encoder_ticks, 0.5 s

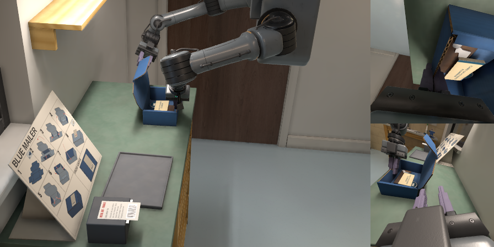R joints 59 47 -76 61 -49 61 -3, 559 -216 134, 3 97 -23, 91 7 42, 30. L joints 78 28 -110 109 -39 -11 74, 381 -29 42, 2 -50 -87, 100 4 0, 7. Torso joints 607. Base. Camera 223 1694 993, 6 -86 -51, -100 -9 3
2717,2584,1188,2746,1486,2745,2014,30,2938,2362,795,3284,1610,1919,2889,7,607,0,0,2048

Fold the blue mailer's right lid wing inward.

2807,2430,1083,2554,1354,2757,2225,30,2938,2362,795,3284,1610,1920,2889,0,607,0,0,2048
